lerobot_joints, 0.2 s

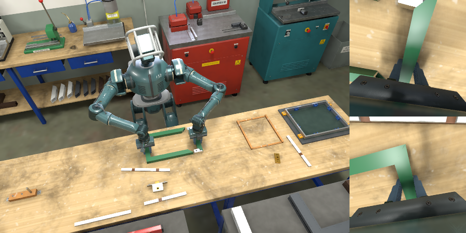R joints 98 28 -108 92 -84 75 63, 489 -111 916, 1 0 -100, -2 -100 0, 30. L joints 80 44 -83 93 83 -90 -133, 499 223 918, 0 0 -100, 2 100 0, 30. Torso joints 390. Base. Camera 1459 -77 2250, -67 11 -73, 22 97 -5
{"right_j1.pos": 97.7, "right_j2.pos": 28.2, "right_j3.pos": -108.1, "right_j4.pos": 91.7, "right_j5.pos": -83.9, "right_j6.pos": 74.9, "right_j7.pos": 63.0, "right_grip.pos": 27, "left_j1.pos": 80.2, "left_j2.pos": 44.4, "left_j3.pos": -83.2, "left_j4.pos": 92.7, "left_j5.pos": 82.7, "left_j6.pos": -90.1, "left_j7.pos": -133.5, "left_grip.pos": 27, "t1.pos": 390.5, "forward.pos": 0.0, "left.pos": 0.0, "turn_left.pos": 0.0}

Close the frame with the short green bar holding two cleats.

{"right_j1.pos": 97.7, "right_j2.pos": 28.1, "right_j3.pos": -108.1, "right_j4.pos": 91.6, "right_j5.pos": -83.9, "right_j6.pos": 74.9, "right_j7.pos": 63.0, "right_grip.pos": 0, "left_j1.pos": 79.6, "left_j2.pos": 44.5, "left_j3.pos": -83.4, "left_j4.pos": 92.6, "left_j5.pos": 82.4, "left_j6.pos": -89.6, "left_j7.pos": -133.5, "left_grip.pos": 0, "t1.pos": 390.6, "forward.pos": 0.0, "left.pos": -0.1, "turn_left.pos": 0.0}
